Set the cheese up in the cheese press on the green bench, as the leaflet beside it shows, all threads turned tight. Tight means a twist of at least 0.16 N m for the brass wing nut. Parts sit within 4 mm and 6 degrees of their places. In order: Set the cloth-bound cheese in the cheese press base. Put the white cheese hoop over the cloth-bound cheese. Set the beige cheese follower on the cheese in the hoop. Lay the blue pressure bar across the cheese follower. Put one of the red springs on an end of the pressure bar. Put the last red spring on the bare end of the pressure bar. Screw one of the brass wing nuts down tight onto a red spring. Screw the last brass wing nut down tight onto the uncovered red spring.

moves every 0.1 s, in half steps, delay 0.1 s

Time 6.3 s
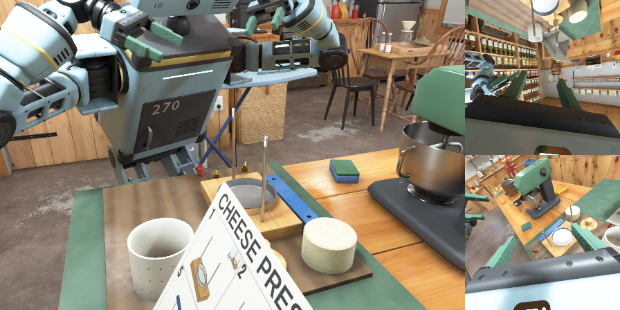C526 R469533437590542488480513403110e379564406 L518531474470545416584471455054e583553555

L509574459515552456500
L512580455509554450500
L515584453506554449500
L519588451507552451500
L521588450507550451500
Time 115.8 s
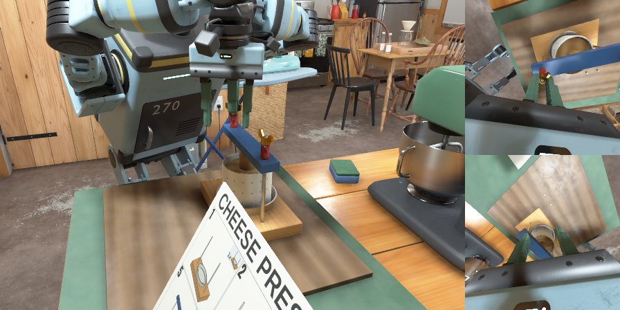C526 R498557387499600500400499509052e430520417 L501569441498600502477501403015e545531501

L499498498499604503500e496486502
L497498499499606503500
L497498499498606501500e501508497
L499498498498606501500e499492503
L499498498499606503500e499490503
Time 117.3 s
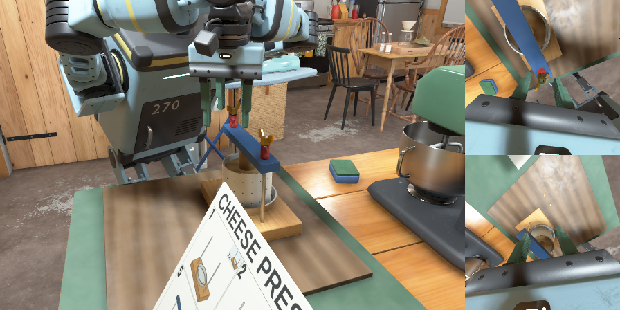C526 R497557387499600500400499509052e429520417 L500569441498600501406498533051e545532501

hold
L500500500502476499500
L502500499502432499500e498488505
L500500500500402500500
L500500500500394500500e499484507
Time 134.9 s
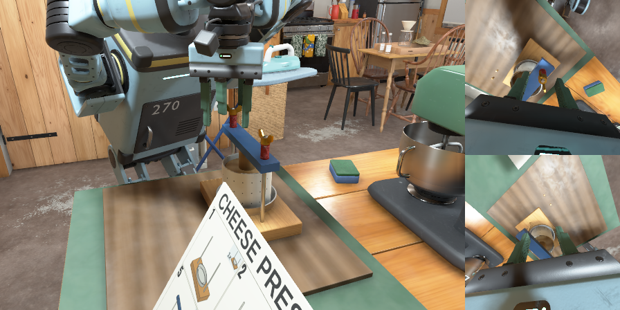C526 R498557387499600500400499509052e430520417 L500569441498600502571500570050e537511508

L500500500500500500464
hold
hold
L500502500500516500500e511514494
L500500500500558500500
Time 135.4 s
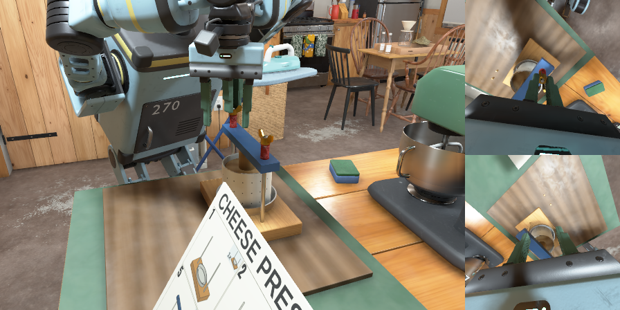C526 R498557387499600500400499509052e430520417 L500569441498600502572500570015e537511508

L499500498501592502500
L497500499499602503500
L497500499499604503500
L497500499499606503500e509524491
L497500499501604502500
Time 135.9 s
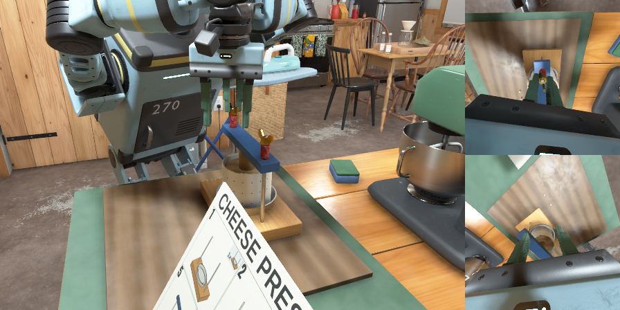C526 R498557387499600500400499509052e430520417 L500569442498600502600502498015e542519505

L497500499501604502500e503514494
L497500499499604503500
L496500500499604503500e504514495
L496500500499606503500
L496500500499606503500
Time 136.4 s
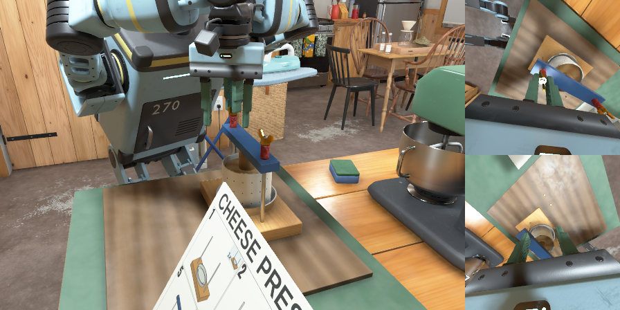C526 R498557387499600500400499509052e430520417 L501569441498600502553502415015e543524504

L496500500501604502500e502518492
L496500500501604502500
L496500500499606503500e504516495
L496498500499606503500
L494498501501604502500
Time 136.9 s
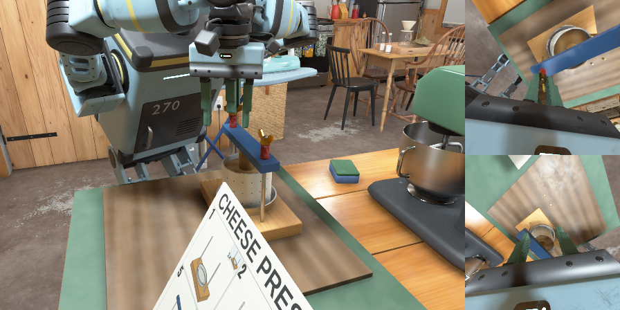C526 R498557387499600500400499509052e430520417 L501569441498600502457501410015e545529502

L494498501501604502500e499514494
L494498501499606503500e500500500
L496498500499606503500
L496498502501596502500e501508497
L496498502501574502500
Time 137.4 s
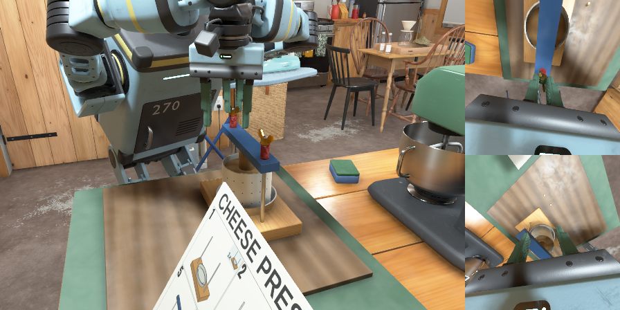C526 R498557387499600500400499509052e430520417 L501569441499600502401499487015e545532501

L496498500501548502500
L496498500500524500500
hold
hold
L496498500498510501536
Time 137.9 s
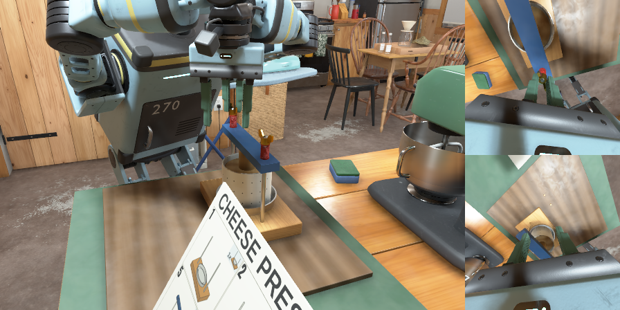C526 R498557387499600500400499509052e430520417 L501569441498600502402498521016e545534500

hold
hold
hold
hold
hold
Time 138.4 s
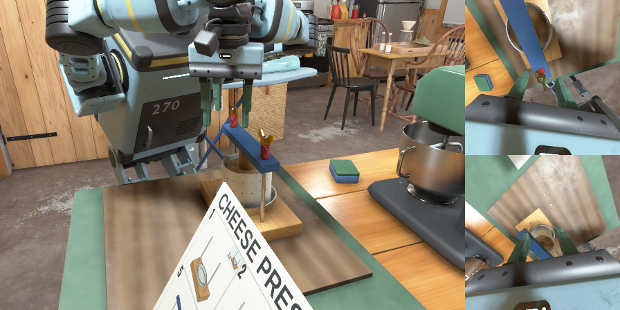C526 R498557387499600500400499509052e429520417 L500569441498600501403498525052e545534500

hold
hold
L500486500
L501472502
L506458506e494458515
L514452517e502448524
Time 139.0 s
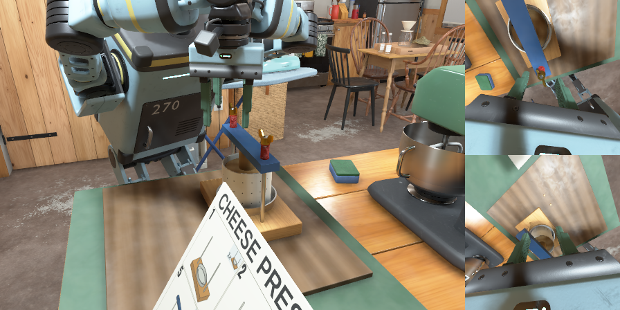C526 R498557387499600500400499509052e430520417 L500565442498600502403497525052e544532500

L533456539e528468535
L550472559e554488548
L566486571e569500560
L570494578e571504568
L569498581e568506575
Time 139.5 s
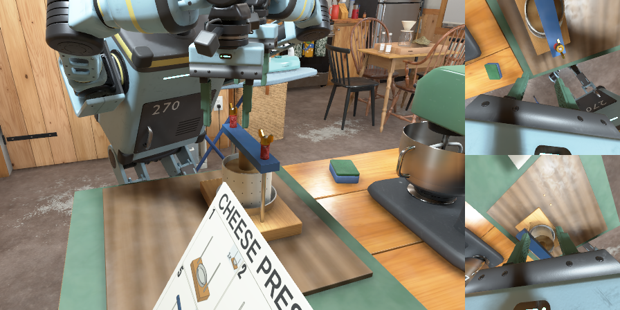C526 R498557387499600500400499509052e430520417 L513557456498600501403498525052e554525512

L569500581e560494586
L567500577503500501500e552494588
L562500571e544506576
L545500553e530510554
L526498531e516504534
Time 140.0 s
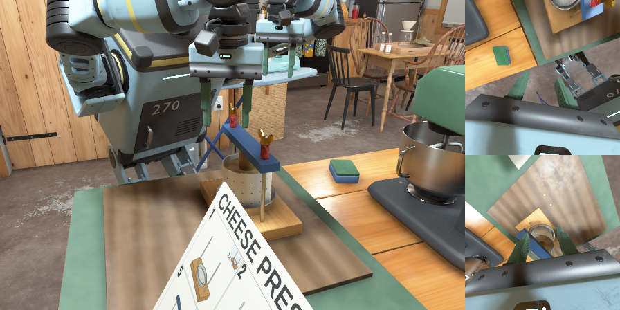C526 R498557387499600500400499509052e430520417 L530557477498600501403497525052e570526535

L511500512
L504500503
hold
hold
R491500500
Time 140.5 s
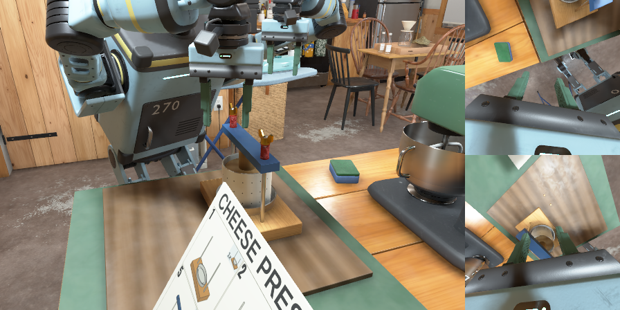C526 R498557387499600500400499509052e430520417 L532556480498600502403497525052e572527539

R478500501
R455498502
R437498502
R421498502
R415500503500500500500
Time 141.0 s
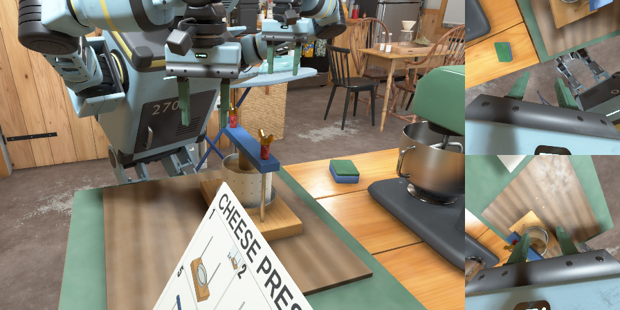C526 R487557387499600500400499509052e419519414 L532556480498600502403497525052e572527539

R420500503
R431500503e429500500
R451500502
R471500502
R487500500
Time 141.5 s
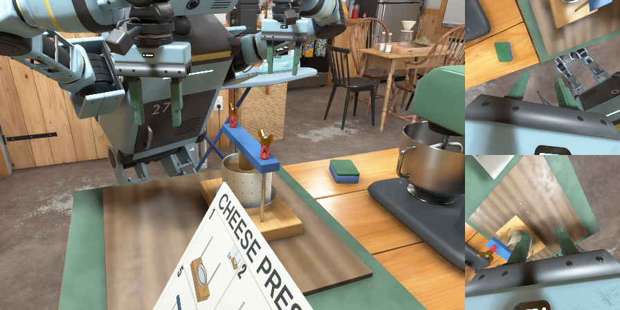C526 R468557388499600500400499509052e398519412 L532556480498600502403497525052e572526539

hold
hold
hold
hold
hold
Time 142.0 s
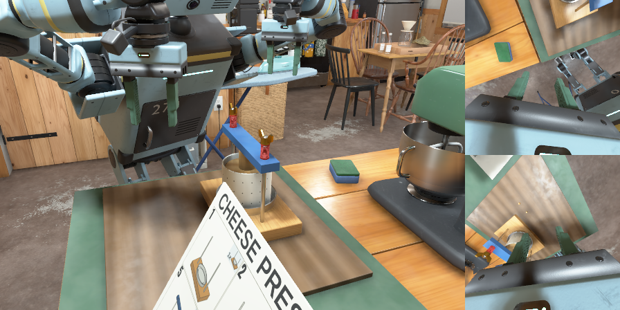C526 R467557388499600500400499509052e397519412 L532556480498600502403497525052e572526539

hold
hold
hold
hold
hold
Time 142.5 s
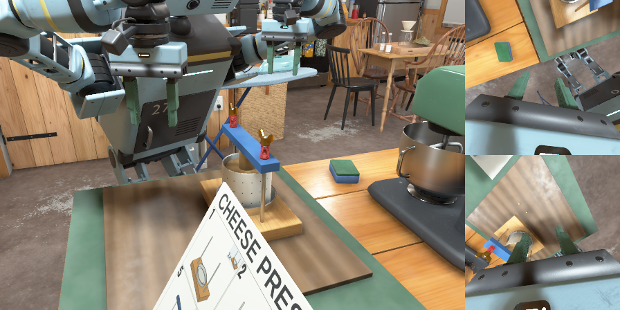C526 R467557388499600500400499509052e397519412 L532556480498600502403497525052e572526539

done
